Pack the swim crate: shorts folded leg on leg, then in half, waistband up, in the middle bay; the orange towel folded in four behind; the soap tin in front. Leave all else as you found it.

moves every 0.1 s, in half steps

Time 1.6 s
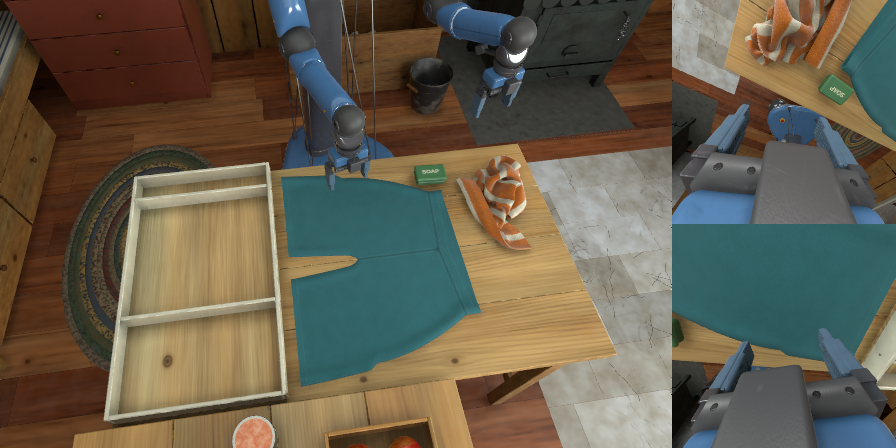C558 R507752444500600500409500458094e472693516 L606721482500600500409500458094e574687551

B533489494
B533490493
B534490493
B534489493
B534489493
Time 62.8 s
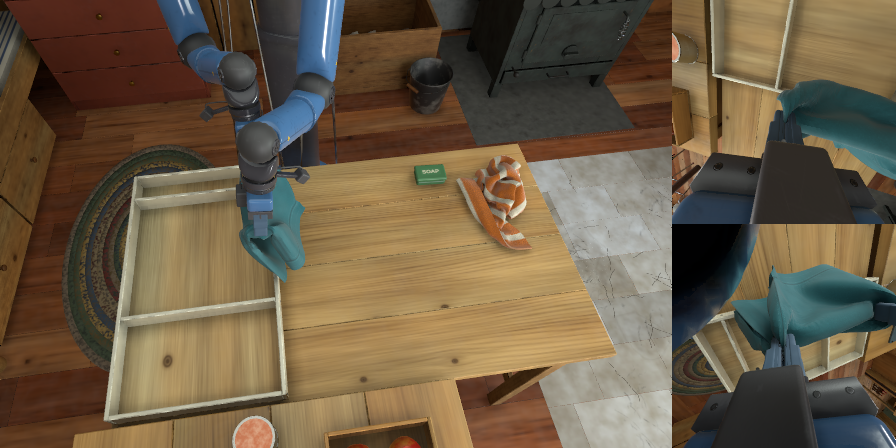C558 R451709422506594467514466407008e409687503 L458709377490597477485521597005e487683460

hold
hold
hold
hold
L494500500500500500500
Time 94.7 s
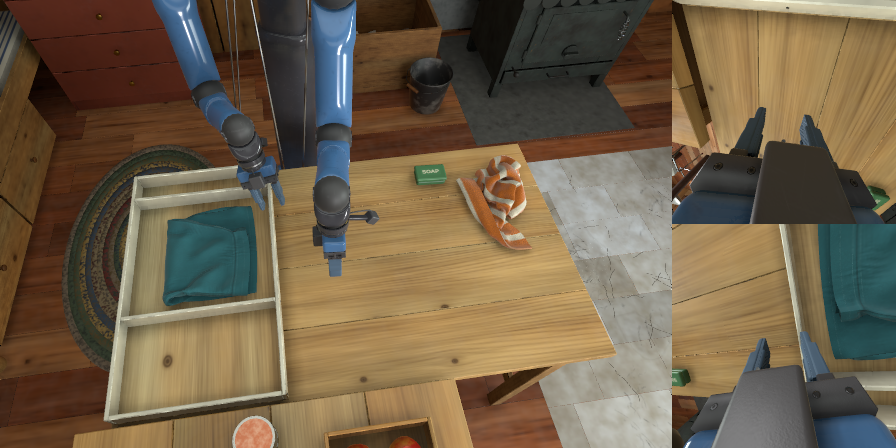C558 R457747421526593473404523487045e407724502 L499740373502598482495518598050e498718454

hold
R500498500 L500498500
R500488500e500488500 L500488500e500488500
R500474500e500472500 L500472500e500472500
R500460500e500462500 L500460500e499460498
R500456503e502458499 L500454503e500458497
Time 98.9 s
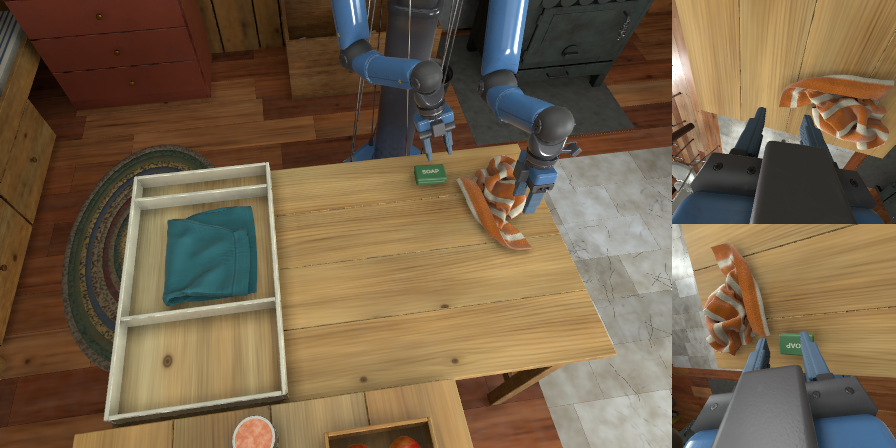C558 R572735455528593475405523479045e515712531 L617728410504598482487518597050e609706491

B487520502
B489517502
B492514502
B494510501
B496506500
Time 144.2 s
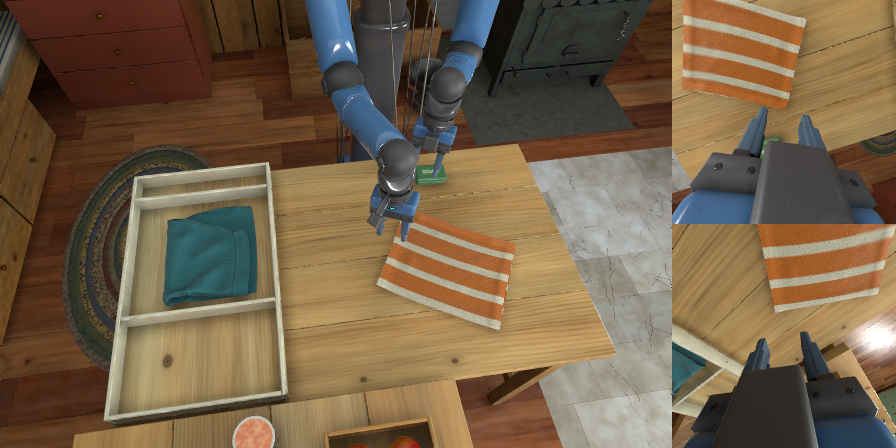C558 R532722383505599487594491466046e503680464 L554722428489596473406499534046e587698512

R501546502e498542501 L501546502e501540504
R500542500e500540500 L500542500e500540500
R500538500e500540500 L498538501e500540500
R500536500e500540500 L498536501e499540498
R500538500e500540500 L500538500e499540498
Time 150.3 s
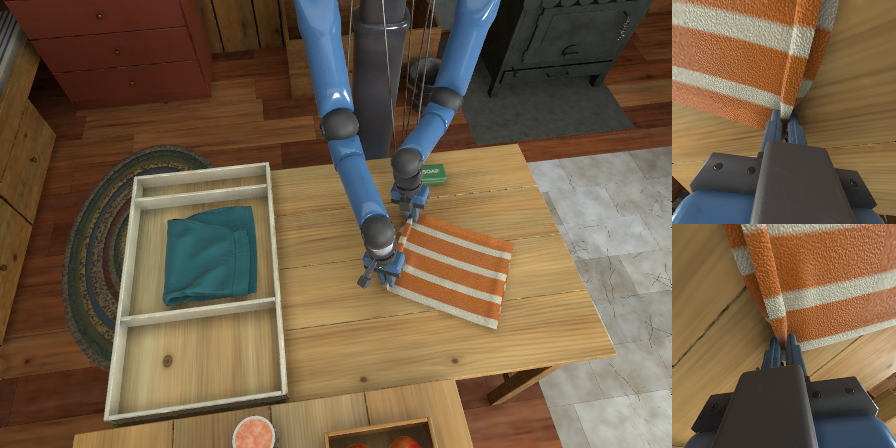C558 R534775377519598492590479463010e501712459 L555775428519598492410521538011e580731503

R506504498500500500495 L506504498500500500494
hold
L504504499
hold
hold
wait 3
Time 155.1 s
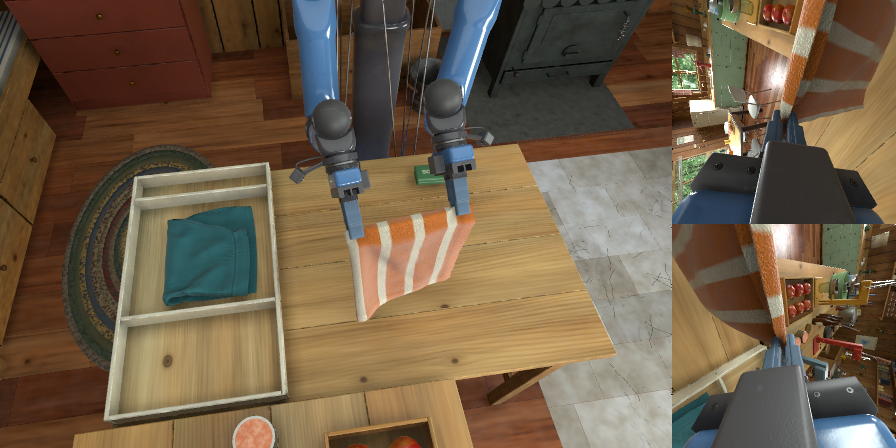C558 R509688362520559422515419443008e491714459 L562688375517559421484581556009e571713471

R476478497497512500500 L480478477499510496500
R476480497499512498500 L479480479499510496500
R476482497499512498500 L479482479500510497500
R476484497497512500500 L480486480499510498500
R486490499 L488492489499506498500
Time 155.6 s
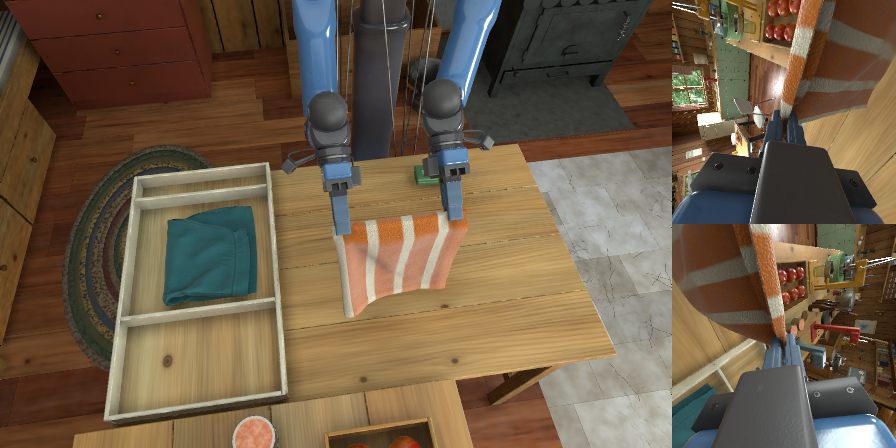C558 R502683361512558419509418443008e491713457 L557683369512558419491582557009e569709467

L496496498
hold
hold
hold
R500500500
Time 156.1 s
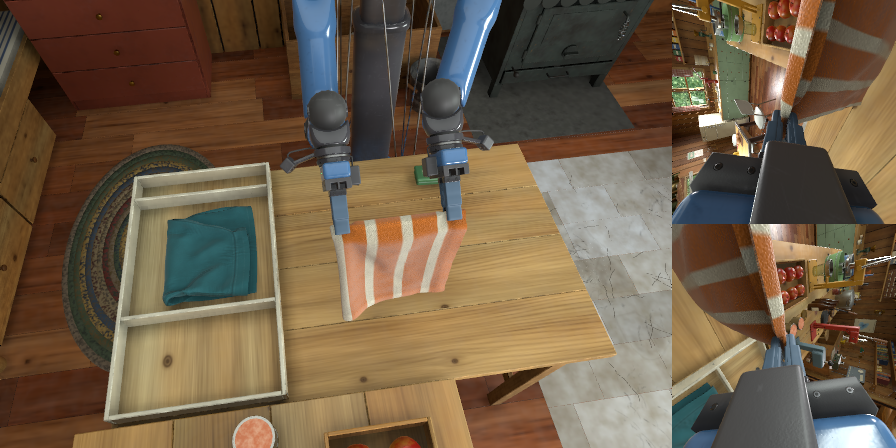C558 R502683361512557419509418443008e491713457 L557683369512558419492582557009e569708466

hold
hold
hold
hold
hold
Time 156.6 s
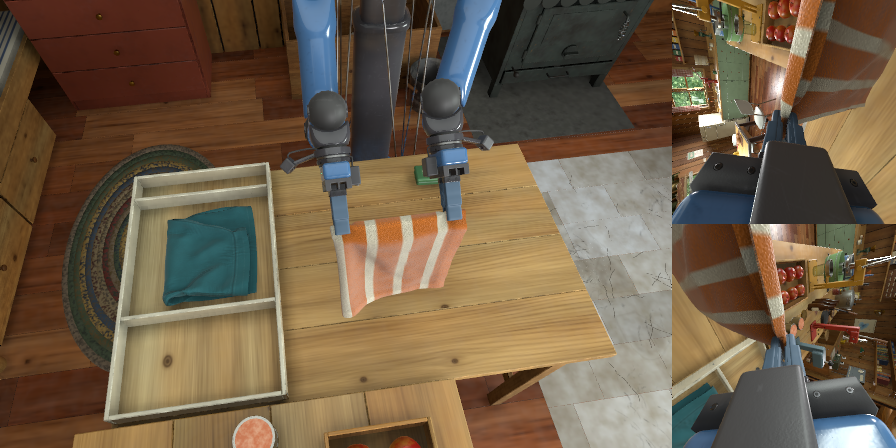C558 R502683361512557419509418443008e491713457 L557683369512558419492582557009e569708466

hold
hold
hold
hold
hold
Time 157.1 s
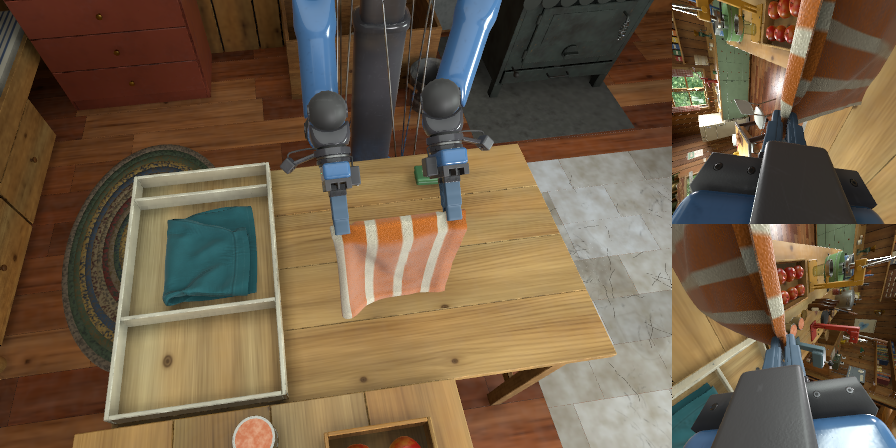C558 R502683361512557419509418443008e491713457 L557683369512558419492582557009e569708466

hold
hold
hold
hold
hold
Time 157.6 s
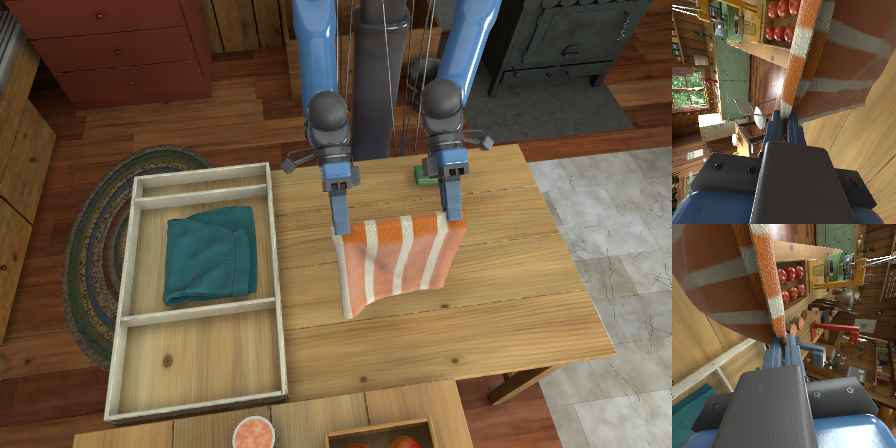C558 R502683361512557419509418443008e491713457 L557683369512558419492582557009e569708466

hold
hold
hold
hold
hold
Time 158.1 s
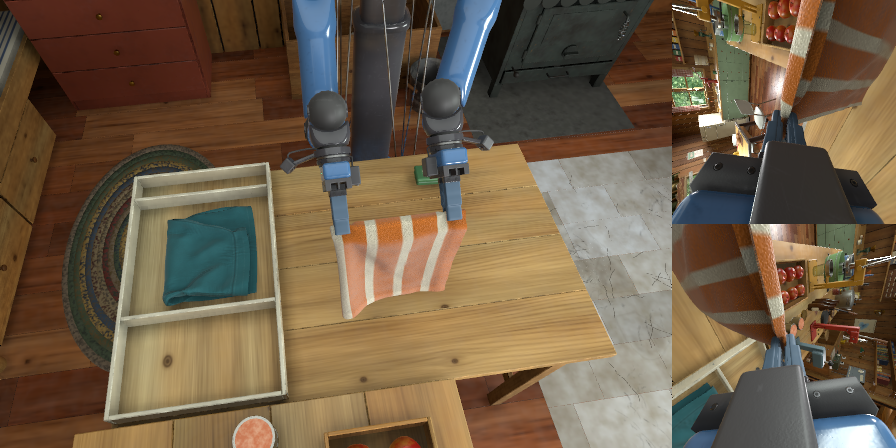C558 R502683361512557419509418443008e491713457 L557683369512558419492582557009e569708466

hold
hold
hold
hold
hold
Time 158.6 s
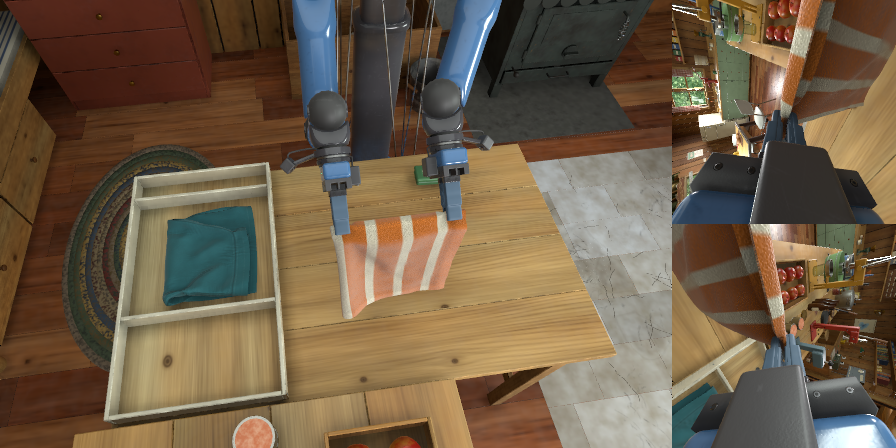C558 R502683361512557419509418443008e491713457 L557683369512558419492582557009e569708466

hold
R497498518 L499498517
R496498535 L498498534
R494498542 L496498541
R494498542499502498500 L496498541499500498500
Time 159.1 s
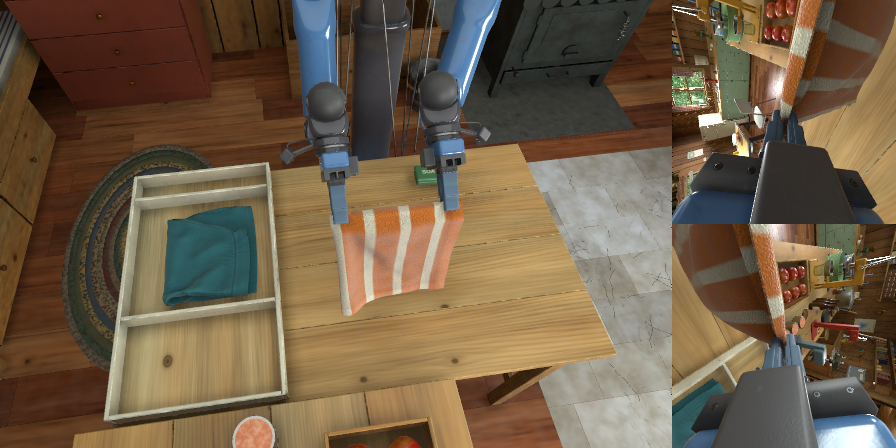C558 R501683368512557419509418444008e490715460 L556683375512557419492582557009e569711469

R493498541 L494498539
R494498539 L493500538
R494500539500500500500 L494498536498498501500
R494500539 L496498538
R494498539 L496498538
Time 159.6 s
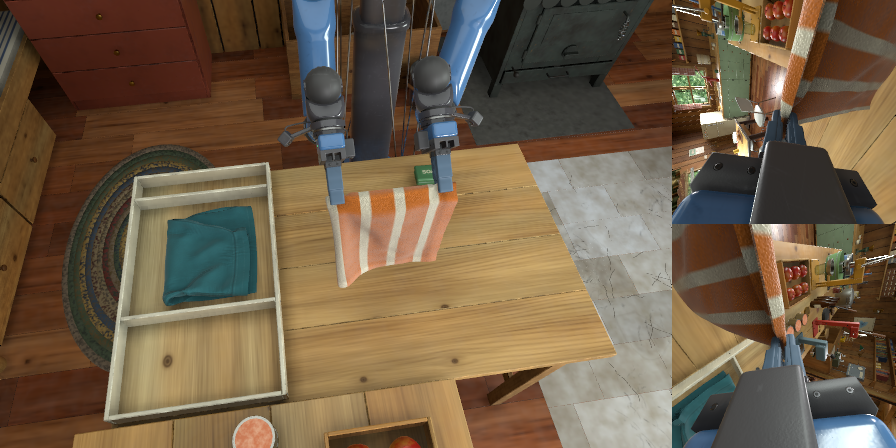C558 R500683379512557418508418444008e489719465 L554683386512556418491583556009e567715475

R496496541499500498500 L496498538
R496498541 L496500538499500498500
R494500536 L496498535
R496498522 L497498521
L498500507
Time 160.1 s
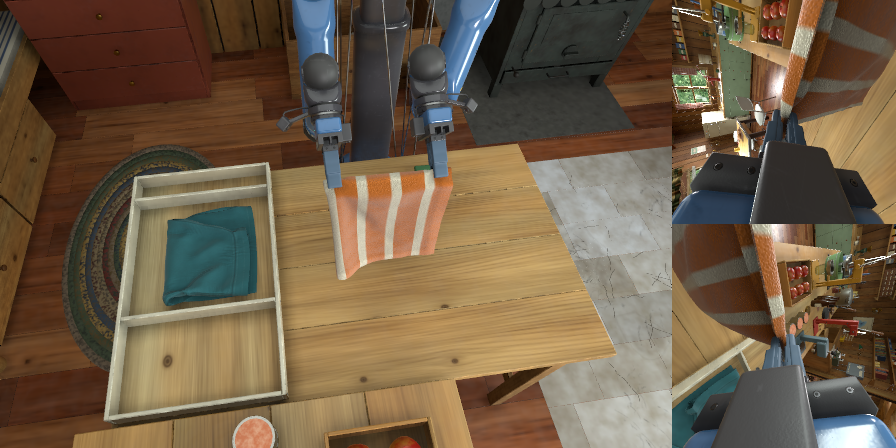C558 R498682388512556418508417445008e489722470 L553682394512556418492583555009e566717479

hold
hold
R500500500
hold
hold
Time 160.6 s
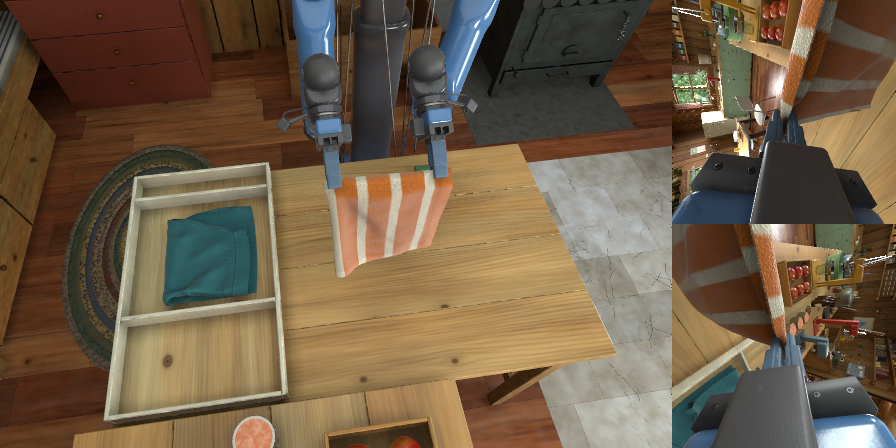C558 R499683387512556418508417444008e489722470 L553683394512556418492583555009e566717479

R498498501
hold
hold
hold
B500497500
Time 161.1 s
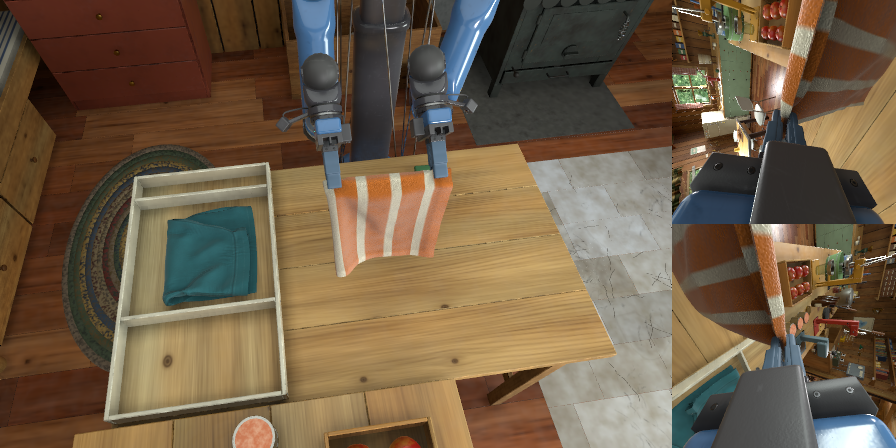C558 R498683387512556418508417444008e489722470 L553683394512556418492583555009e566717479

L501498502 B501491500
B501483500
B501476500
B502469500
B503462501
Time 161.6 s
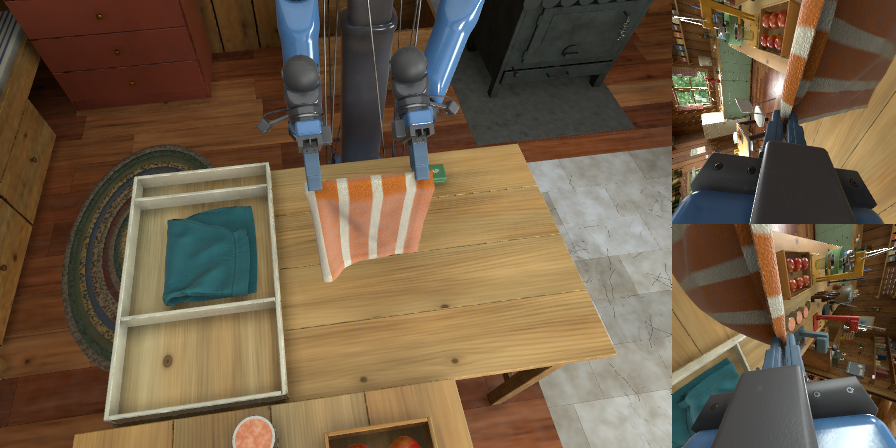C558 R486682386512556418508417444008e478722468 L541682392512556418492583555009e556717478

B503456501
B502452501
B502448500
B503445500
B504443501
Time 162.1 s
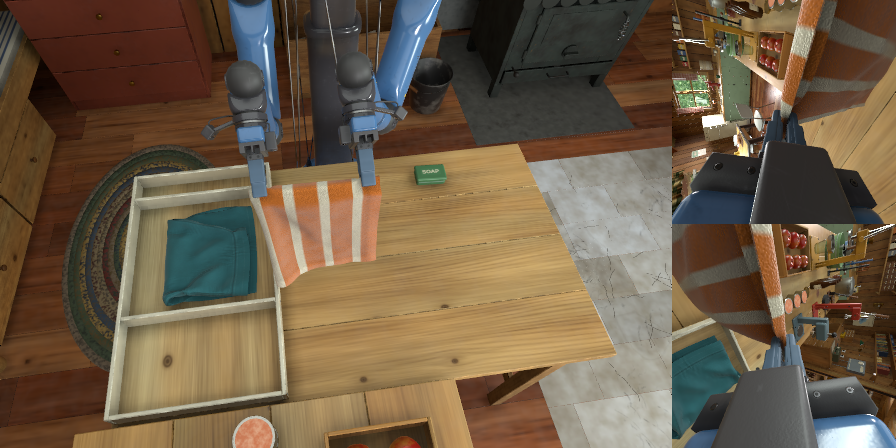C558 R458682381513556418508417444008e451722464 L513682388512556418492583555009e529717474

B504441501
B503439501
B503439501
B503441501
B503444500
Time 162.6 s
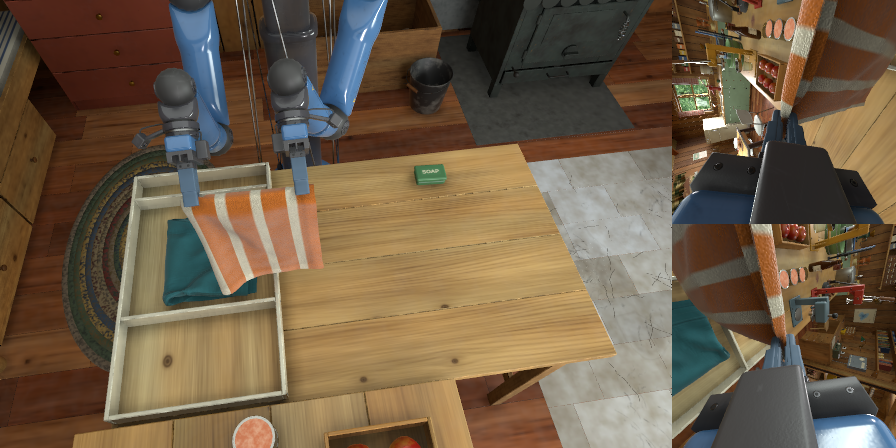C558 R425683376513556418508417444008e418722459 L479683383513556418492583555009e496717469

B503447500
B503450501
B503454501
B503459501
B502465500
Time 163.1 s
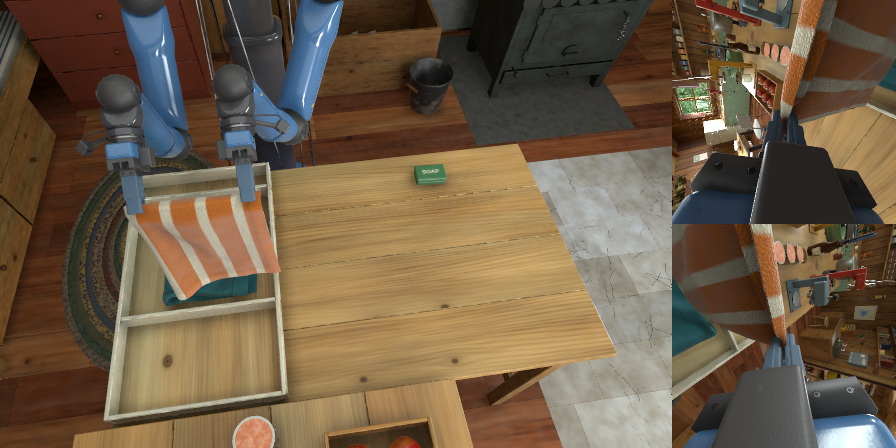C558 R399683372513556418508417444008e391722454 L454683379513556418492583555009e469717465

B501472500
B501479500
B501487501
B501494500
hold
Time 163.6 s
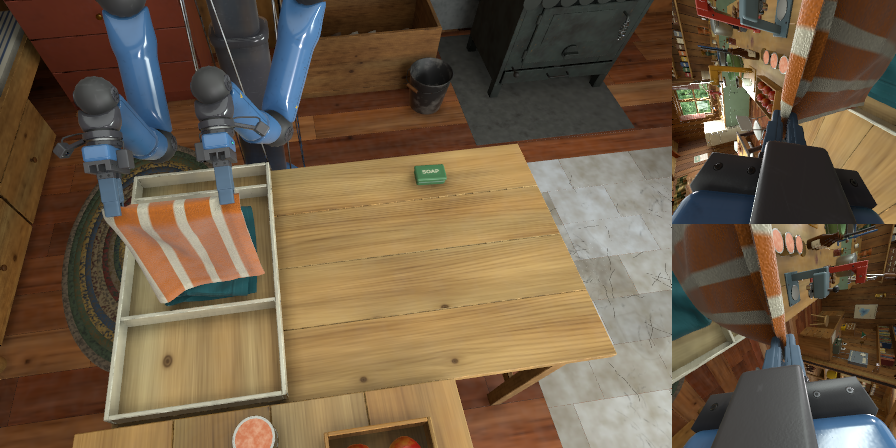C558 R391683370513556418508417444008e381722453 L446683378513556418491583555009e459717463

hold
hold
hold
hold
hold
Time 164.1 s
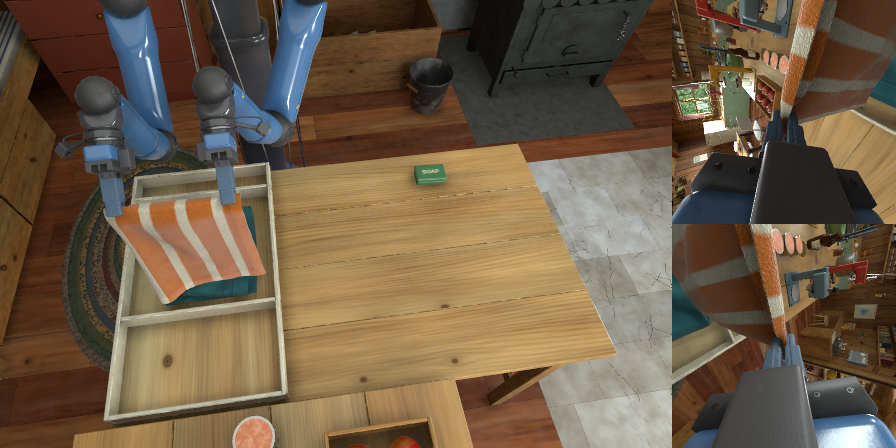C558 R392683370513556418508417444008e381722453 L446683378513556418491583555009e459717463

hold
hold
hold
hold
hold
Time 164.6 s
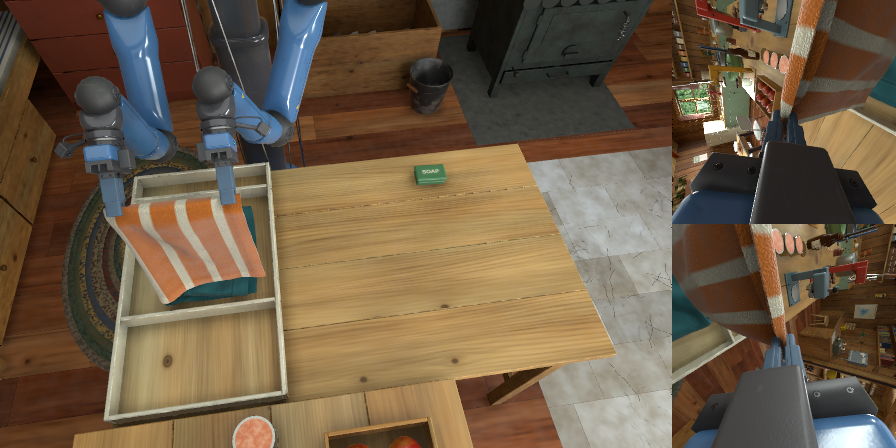C558 R392683370513556418508417444008e381722453 L446683378513556418491583555009e459717463

hold
hold
hold
hold
hold
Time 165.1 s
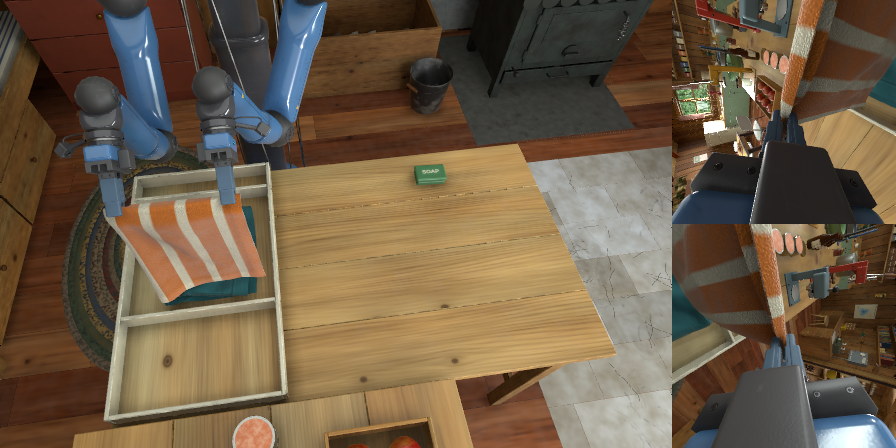C558 R392683370513556418508417444008e381722453 L446683378513556418491583555009e459717463

hold
hold
R500508500 L500510500
R499518498 L499520498
R499522496 L499522498
R499522496498502501500 L499522498500502500500
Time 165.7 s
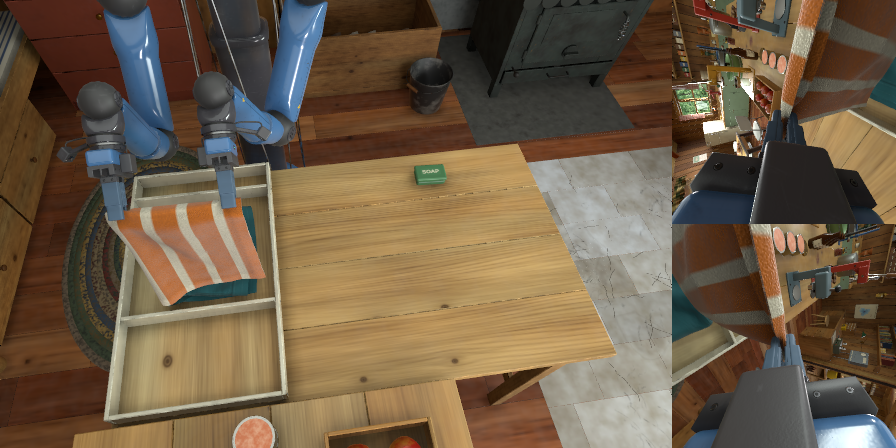C558 R392686370513556418508417444008e381723455 L446686377513556418491583555009e460719465

R500522494 L500522497
R502522490 L500524494
R503524479 L501524483
R504524468 L505524469
R506524458 L507524457
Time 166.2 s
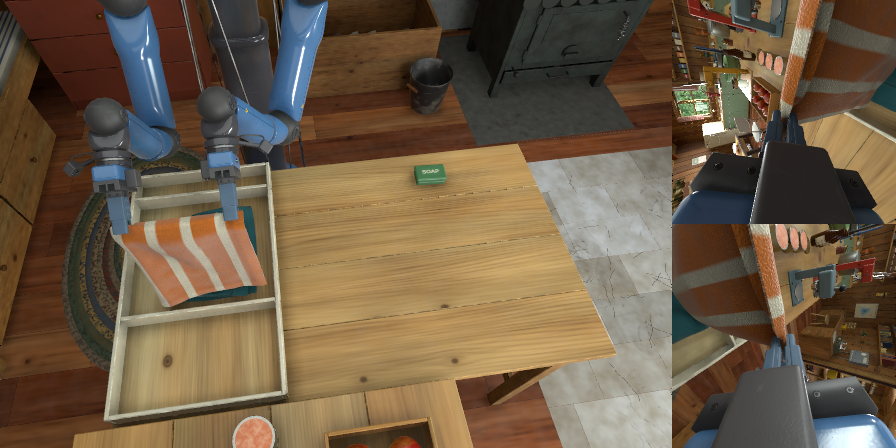C558 R392693365512556418509417445008e381725459 L446693373512556418492583555009e462721467

R508522451 L508524451
R507522449 L508522451
R506522452499502498500 L508520451
R506520455 L508520454
R506520455497500500500 L508520454497500500500
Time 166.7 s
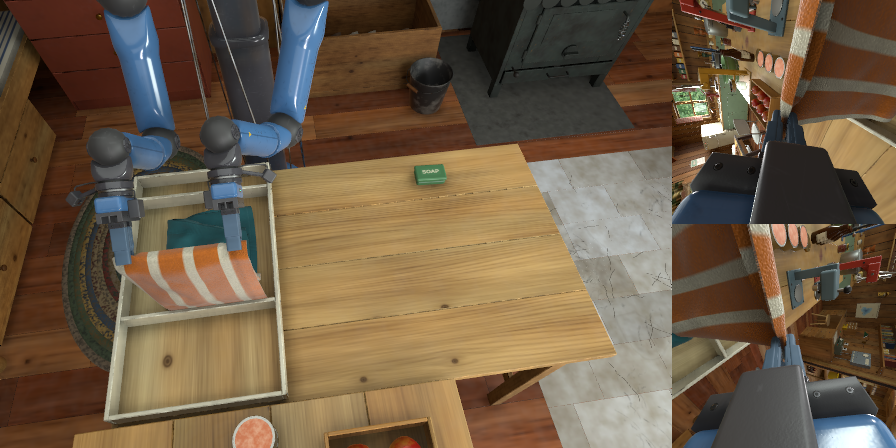C558 R394699351512556418508417445008e381723455 L449700359512556418492583555009e464719463

R508520454 L508520454
R508520454497500500500 L508520454497500500500
R505522454 L508522454
R505522456496500498500 L506522455497502500500
R506522458 L506520455
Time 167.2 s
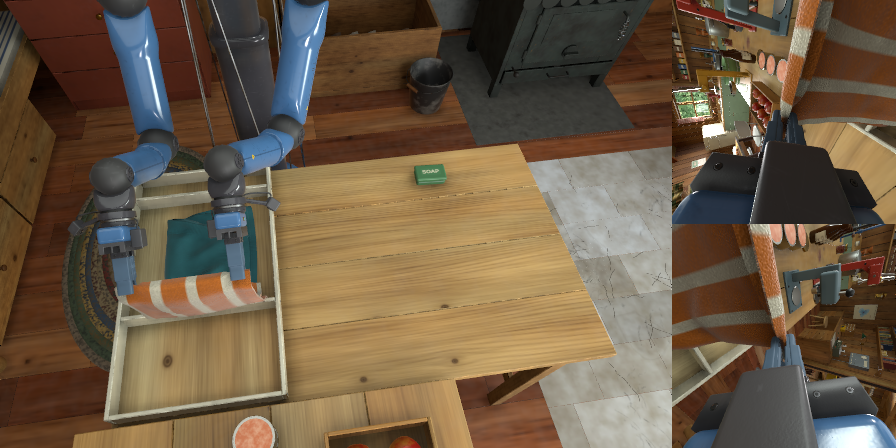C558 R396706338512554417508416447008e382721451 L450706346512554417492584554009e466717459

R506522458 L506522458497500500500
R506522458497502500500 L506524458
R506524458 L507524457497500500500
R506524458497500500500 L507524459496500498500
R506524461496500498500 L506522464
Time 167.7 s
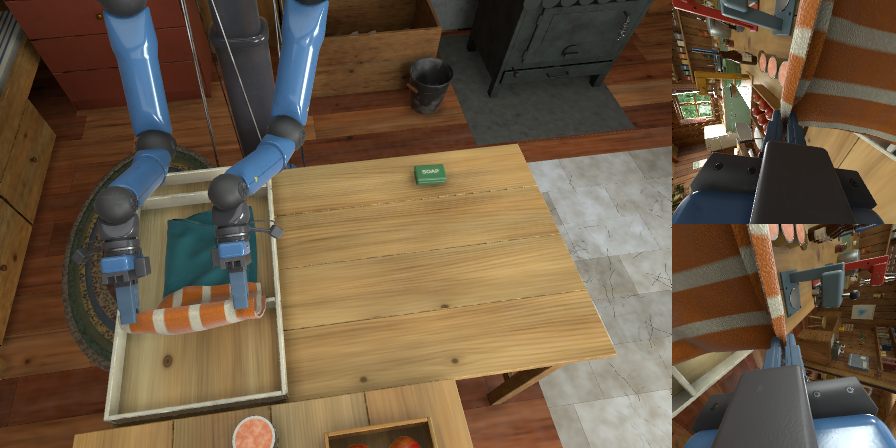C558 R398713326512552416508415448008e383717446 L452713334513552416492585552009e467713454

R502514477 L504512478
L502502493
hold
hold
hold
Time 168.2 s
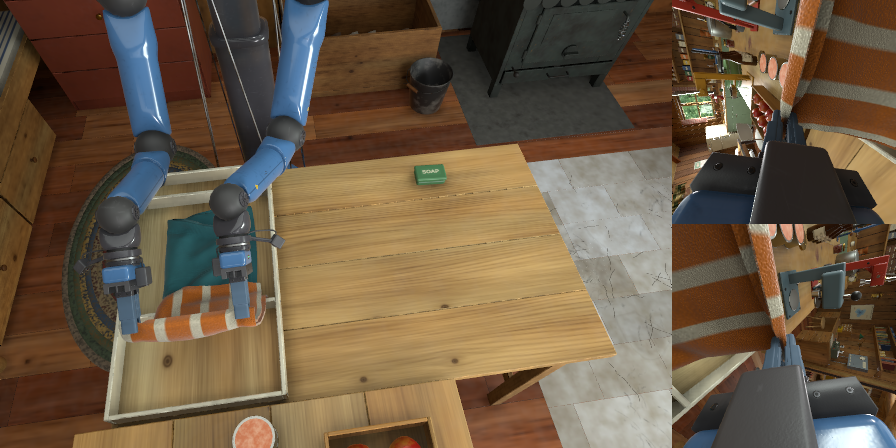C558 R398715323513551415507414449008e383717445 L453715331513552415493586551009e467712452

hold
hold
R500498500
hold
hold
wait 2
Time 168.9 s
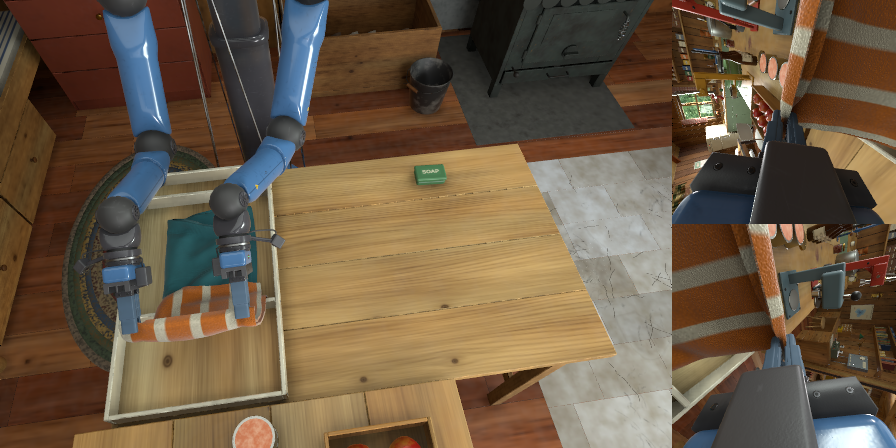C558 R398715323513551415507414449008e383717445 L453715331513552415493586551009e467712452

R501510486 L501510486498500501500
R505522472 L503522473497500500500
R505526466497500500500 L507526468
R504524468 L507526468497500500500
R504524470497500500500 L505524469
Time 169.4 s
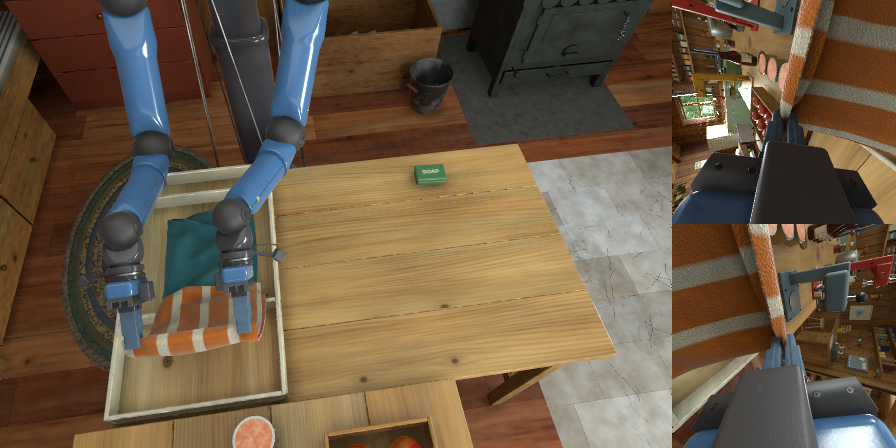C558 R399720316513551415508414450008e383714442 L454720324513550414493586550009e467709449

R503522473 L503522473497500500500
R505522475497500500500 L503522473
R503522473496500498500 L503522473497500500500
R503522473496502498500 L505522475497500500500
R503524476497502500500 L505524475497500500500
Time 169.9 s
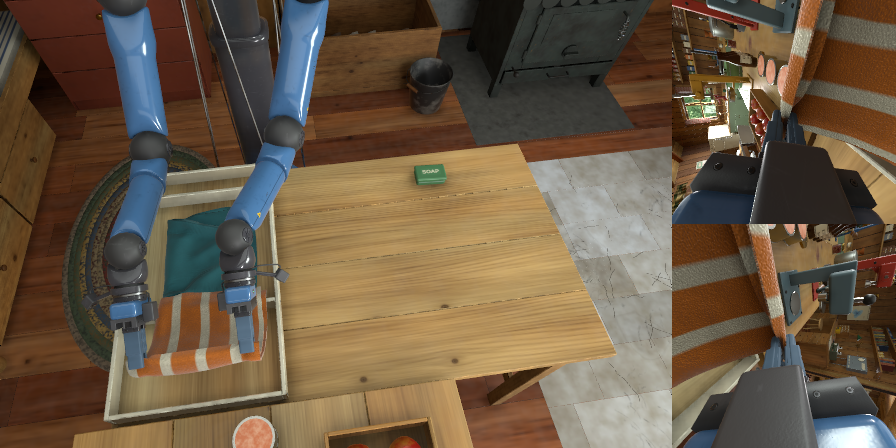C558 R400727308513548413507412452008e384710437 L455727316513548413493588548009e467704444

R503522476497500500500 L503524476497500500500
R503522476496500498500 L504520478496500498500
R504520478494500500500 L504520478496500498500
R503522479 L504522478497500500500
R503522479497500500500 L503522479496500501500
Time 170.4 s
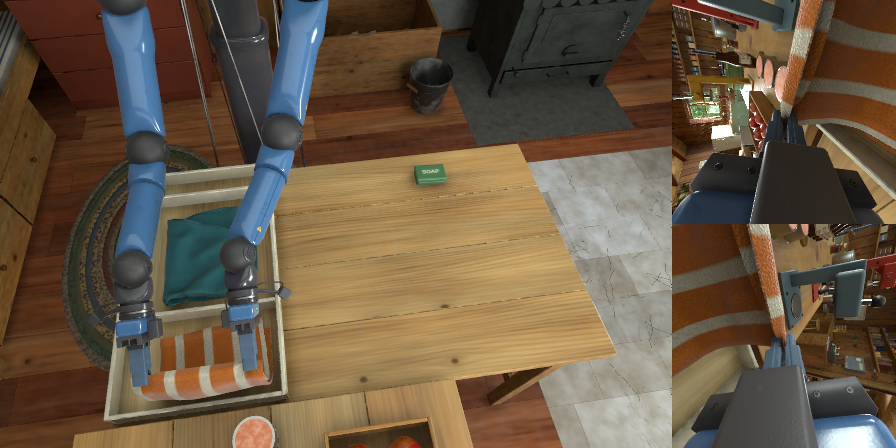C558 R402734301513546412507411455008e385705432 L456734309513545412494589545009e467697438

R503520482496500498500 L503520482
R502510490 L502512490
R499502498
hold
hold
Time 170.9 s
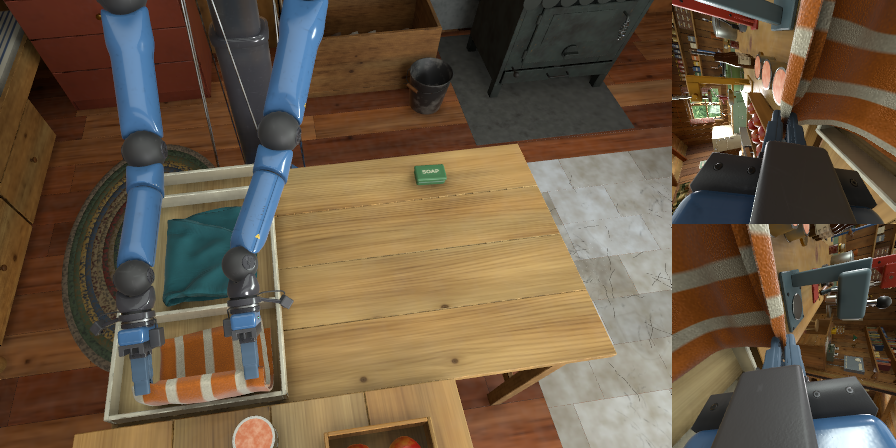C558 R402736298513544411506410456008e385702430 L456736306513544411493590544009e466691434

hold
L500500500
hold
hold
hold
R500498500498500501500
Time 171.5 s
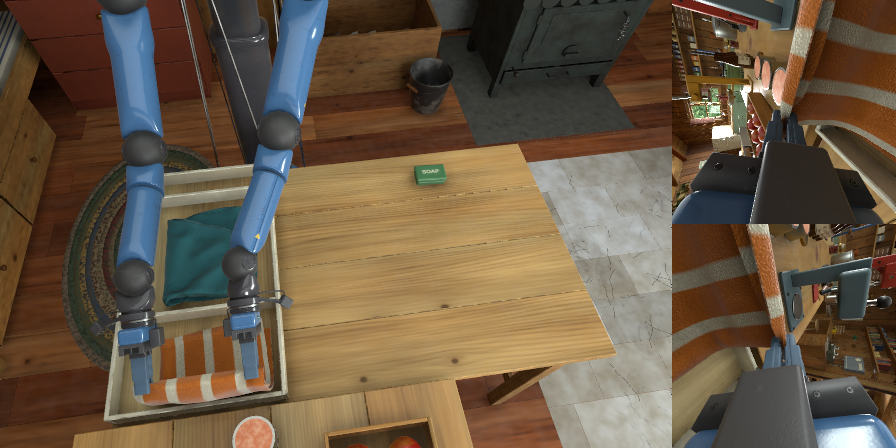C558 R402737298513544411506410456008e385702430 L456737306513544411493590544009e466691434

hold
hold
hold
R498502510506500500500 L501502510504500499500
R496506520511500501500 L497506521510500502500
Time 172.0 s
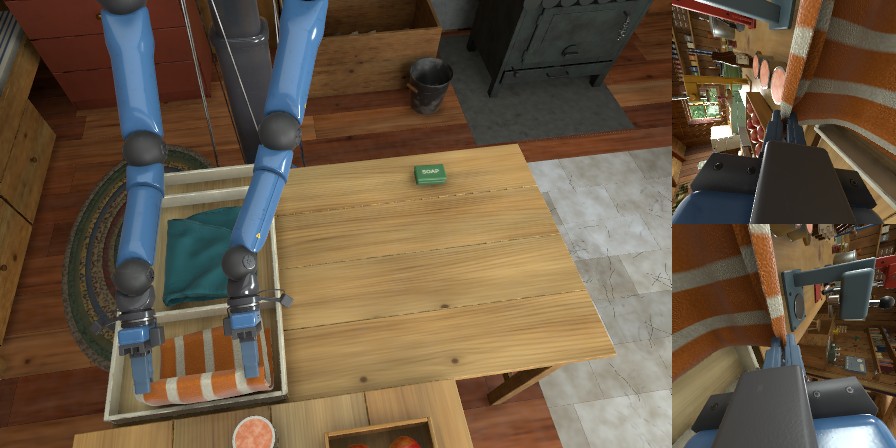C558 R402737300513547413507412454008e385702430 L456737308513547413493588546009e466692435

R495508525513500502500 L495508528513500502500
R495510525513500502500 L495510528514500501500
R495512525513500502500 L494512529513500502500
R495514525513500502500 L494514529513500502500
R494518526515500503500 L495516531515500503500
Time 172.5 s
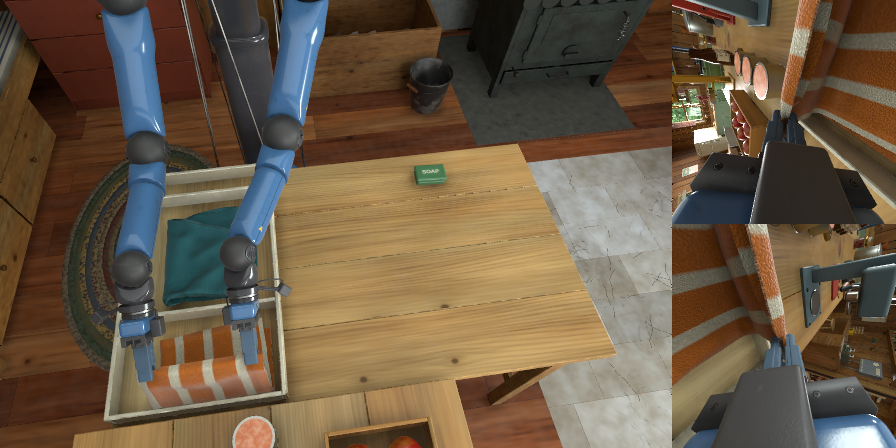C558 R401741307512557419509418443008e384706434 L455741316512558419491582557009e467700440

R494518529517500501500 L495518531517500501500
R494520529517502501500 L495520534517500501500
R493522532517500504500 L494522536517500504500
R495522531517500504500 L493522535517500504500
R494524529517500501500 L495524534517500501500
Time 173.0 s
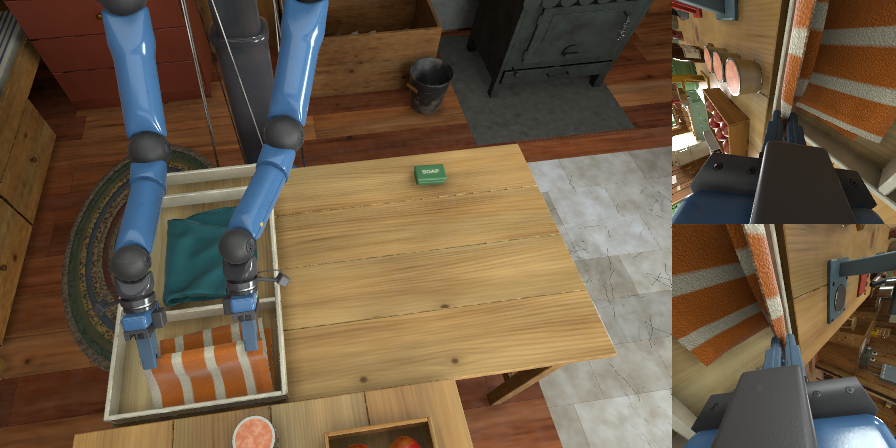C558 R399747315510570429510428431008e384709436 L453747325510570429490571569009e467704444

R494524529517500501500 L495524531515500503500
R494524529517500504500 L495524531515498503500
R495522528517500504500 L496522530517498501500
R495522525515500503500 L495524528515500503500
R495524525515500503500 L495524528515500503500
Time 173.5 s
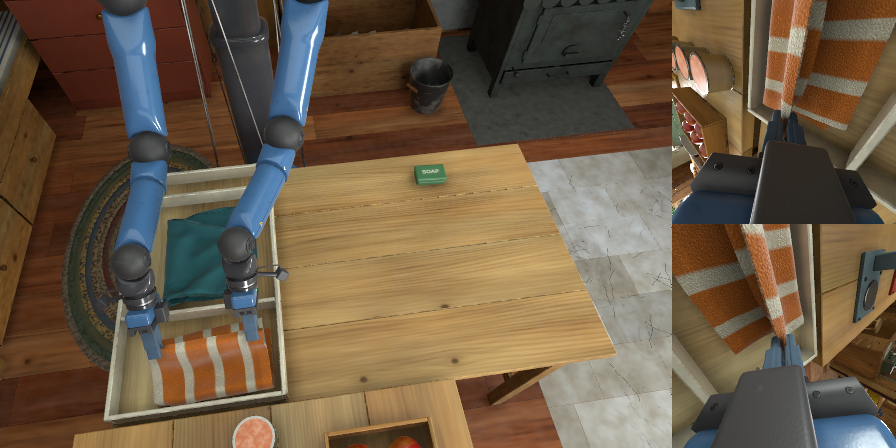C558 R397753323509580440512439421008e384710437 L451754333509580441488560579009e467705445

R494526526517500501500 L495524528515500503500
R495524525517500501500 L495524528515500503500
R496522522515500503500 L495522525515500503500
R496512514510500502500 L497512515
L501502504503500500500
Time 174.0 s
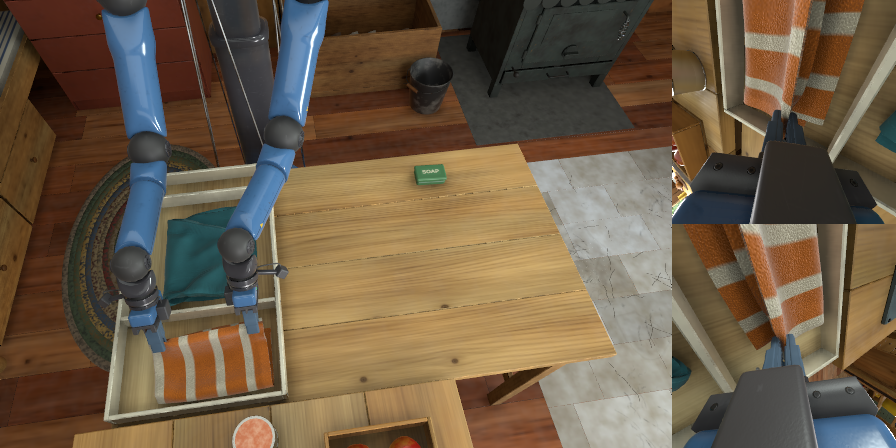C558 R396759328508586450513449415008e383710437 L450759339507586450487550585009e467706446

L501500502
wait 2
R500500500
R500504503503500500500 L500504503503500500500
R499510508506500500500 L500510506506500500500
R498514510507500502500 L499514508506500500500
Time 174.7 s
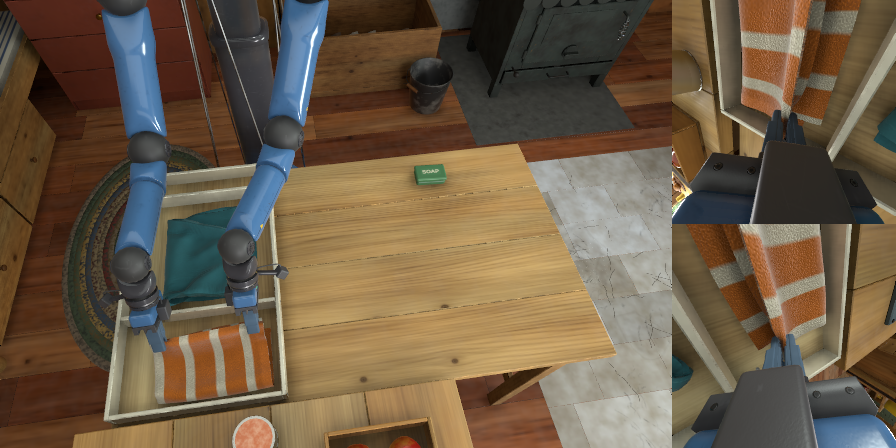C558 R396760329508587451513451414008e383709437 L450760340507587452487548587009e467705445

R498516510508500503500 L499516511507500502500
R499516508508500501500 L499516508508500501500
R499514508508500501500 L500514506508500501500
R497512505507500502500 L500512506507500502500
R500512503507500502500 L501512504506500500500
